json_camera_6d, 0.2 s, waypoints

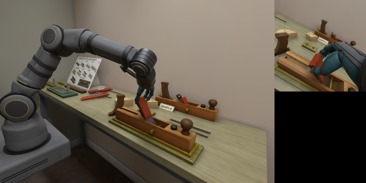R 17 35 602, -34 79 51, 66 -18 73, 38, tips 13 12 104, 17 62 105, 3 62 105. Base. Camera 335, 3 -96 -27
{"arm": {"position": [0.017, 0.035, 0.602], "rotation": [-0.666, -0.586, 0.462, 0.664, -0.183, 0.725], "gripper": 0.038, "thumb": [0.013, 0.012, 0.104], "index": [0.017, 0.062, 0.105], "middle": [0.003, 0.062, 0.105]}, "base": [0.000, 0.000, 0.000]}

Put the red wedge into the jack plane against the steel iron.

{"arm": {"position": [0.024, 0.046, 0.600], "rotation": [-0.666, -0.586, 0.462, 0.664, -0.183, 0.725], "gripper": 0.024, "thumb": [0.014, 0.031, 0.101], "index": [0.017, 0.051, 0.103], "middle": [0.004, 0.055, 0.103]}, "base": [0.000, 0.000, 0.000]}
